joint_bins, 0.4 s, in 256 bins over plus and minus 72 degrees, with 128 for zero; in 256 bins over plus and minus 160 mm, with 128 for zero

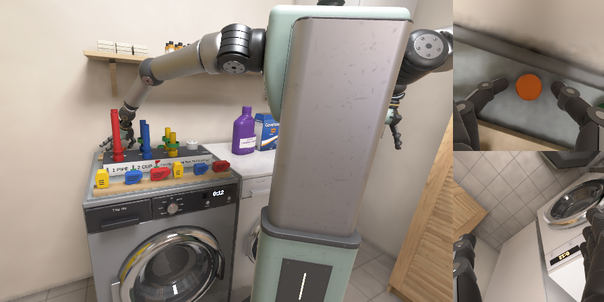R joints -24 111 19 142 -71 6 61, 325 -349 211, 0 -1 -100, 0 100 -1, 126, tips 0 -75 145, 23 74 147, 0 74 147, -23 74 147. L joints 63 72 -110 37 -26 12 -144, 443 880 32, 31 39 -87, 77 -64 -1, 51, tips 0 37 145, 23 -101 131, 0 -32 147, -23 -100 131. Torso joints 837. Base. Camera -610 156 409, 95 12 -30, 15 -99 6

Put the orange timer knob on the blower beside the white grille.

128 128 128 128 128 128 128 255 128 128 128 128 128 128 128 128 128 128 128 128 127 127 128 127 129 128 129 71 128 123 128 128 128 128 128 133 128 128 128 128 128 128 128 128
